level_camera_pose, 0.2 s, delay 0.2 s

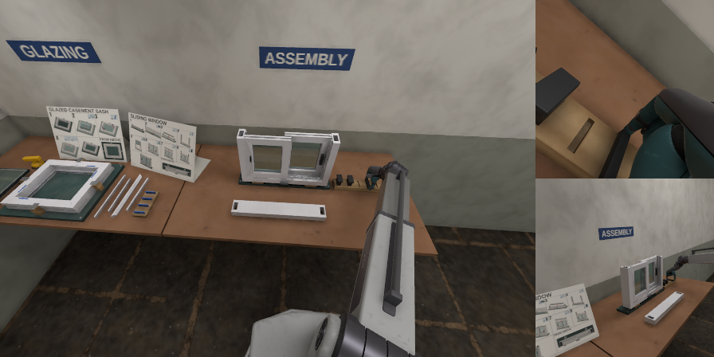R 524 827 720, 0 100 1, 8 -1 100, 33, tips 15 9 122, 15 82 123, 7 31 72, -8 28 66, -17 31 57. Base. Head 5 48. Camera 873, 0 74 67, 100 0 0
R631707430500600501508499600033t500500500i500500500m500500500r500500500l500500500 B500500500 E500500

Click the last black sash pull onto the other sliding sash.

R631703430500600500508500600018t501525496i502474498m500501498r500501498
